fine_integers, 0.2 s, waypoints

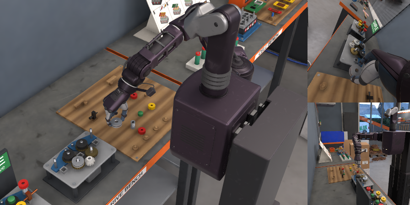R 386 -30 1018, 0 0 -100, 34 94 0, 20, tips 13 17 104, 12 60 105, 6 38 53, -8 36 47, -18 34 43. Base. Camera -275 717 1990, 42 -61 -67, -81 -59 3
38566,-3044,101827,-5347,-30937,57,1977,1265,1658,10432,1205,6034,10538,561,3754,5317,-833,3555,4702,-1823,3439,4272,0,0,0

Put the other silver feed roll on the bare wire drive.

39015,2461,102396,-5484,-30918,39,423,1341,3008,10167,1356,4749,10245,563,3759,5306,-839,3568,4663,-1793,3444,4273,0,1,-1
